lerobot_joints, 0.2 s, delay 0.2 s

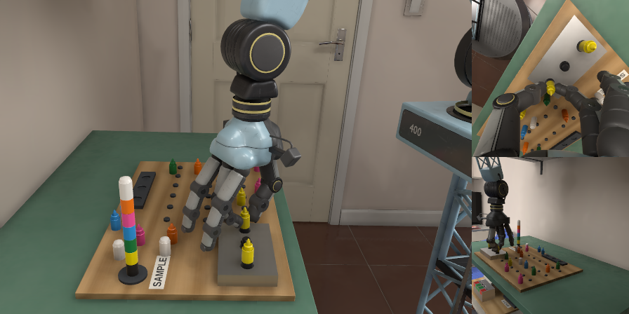R joints 6 26 8 133 -10 21 -14, 527 15 66, 1 0 -100, 91 42 1, 10, tips 0 -17 174, 30 95 176, 0 16 176, -30 95 176. Torso joints 506. Camera 679 599 425, -20 -90 -39, -98 21 3
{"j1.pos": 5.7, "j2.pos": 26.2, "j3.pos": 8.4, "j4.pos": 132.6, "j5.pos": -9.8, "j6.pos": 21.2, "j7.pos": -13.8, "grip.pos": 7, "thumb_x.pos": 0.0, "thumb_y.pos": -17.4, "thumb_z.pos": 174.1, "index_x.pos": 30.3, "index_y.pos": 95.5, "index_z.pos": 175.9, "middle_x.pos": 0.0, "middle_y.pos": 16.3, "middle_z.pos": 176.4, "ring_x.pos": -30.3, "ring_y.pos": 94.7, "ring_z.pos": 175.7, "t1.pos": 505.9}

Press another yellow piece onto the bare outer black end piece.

{"j1.pos": 5.9, "j2.pos": 25.9, "j3.pos": 8.6, "j4.pos": 132.6, "j5.pos": -9.6, "j6.pos": 21.8, "j7.pos": -14.0, "grip.pos": 0, "thumb_x.pos": 0.0, "thumb_y.pos": -1.9, "thumb_z.pos": 167.2, "index_x.pos": 30.3, "index_y.pos": 95.7, "index_z.pos": 175.9, "middle_x.pos": 0.0, "middle_y.pos": -9.2, "middle_z.pos": 164.4, "ring_x.pos": -30.3, "ring_y.pos": 94.9, "ring_z.pos": 175.5, "t1.pos": 504.8}
